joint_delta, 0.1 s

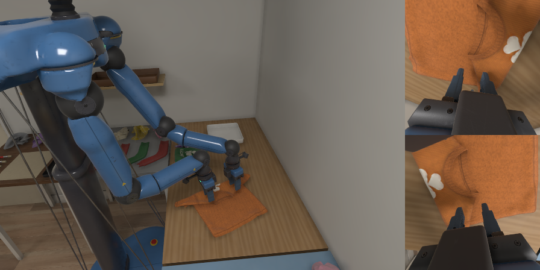R joints -27 2 92 -3 -88 13, 433 -47 67, 12 0 -99, 25 -97 3, 39. L joints -25 28 55 -2 -78 -134, 570 0 67, 10 -1 -100, -36 93 -4, 37. Torso joints 761. Camera 326 -835 895, 10 84 -53, 99 -14 -5

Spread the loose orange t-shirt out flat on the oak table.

R510514482501510461501 L492497504504489477500
